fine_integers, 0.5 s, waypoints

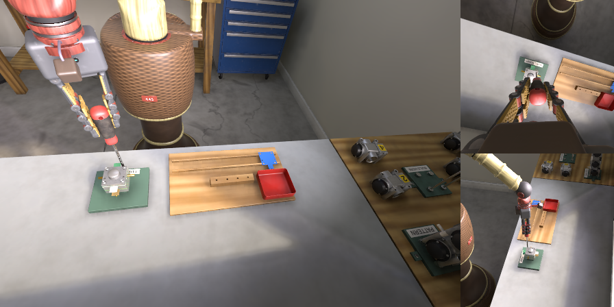R 587 -16 254, -1 2 -100, -38 92 2, 31. Camera 952 172 601, -61 17 -77, 12 98 13
58709,-1606,25431,6143,-30716,-335,3065

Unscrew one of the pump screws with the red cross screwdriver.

58972,-1517,24919,18522,-25144,-242,2159
